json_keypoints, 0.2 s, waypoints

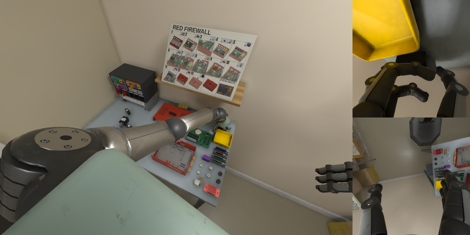R 384 -273 1329, 0 0 -100, 0 100 0, 126, tips 0 -75 145, 23 74 147, 0 74 147, -23 74 147. L 779 71 899, 49 -17 -85, 29 96 -2, 83, tips 0 62 142, 23 22 97, 0 -38 148, -23 22 98. Base. Camera 120 41 1654, 53 36 -76, 56 -83 0
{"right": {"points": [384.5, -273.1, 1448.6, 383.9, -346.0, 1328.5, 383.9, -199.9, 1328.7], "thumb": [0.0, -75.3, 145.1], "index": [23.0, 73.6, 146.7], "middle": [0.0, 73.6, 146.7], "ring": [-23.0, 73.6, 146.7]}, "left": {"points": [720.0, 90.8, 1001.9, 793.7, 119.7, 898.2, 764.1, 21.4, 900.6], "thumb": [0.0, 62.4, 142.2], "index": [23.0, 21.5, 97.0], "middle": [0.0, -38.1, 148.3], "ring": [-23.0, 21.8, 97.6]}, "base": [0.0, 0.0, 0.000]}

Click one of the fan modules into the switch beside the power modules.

{"right": {"points": [384.5, -273.1, 1448.6, 383.9, -345.9, 1328.5, 384.0, -199.8, 1328.7]}, "left": {"points": [717.2, 90.4, 1010.9, 791.1, 111.9, 908.9, 765.7, 27.8, 910.7], "thumb": [0.0, 53.8, 143.2], "index": [23.0, 21.6, 96.8], "middle": [0.0, -20.8, 145.4], "ring": [-23.0, 21.7, 97.5]}, "base": [0.0, 0.1, 0.000]}
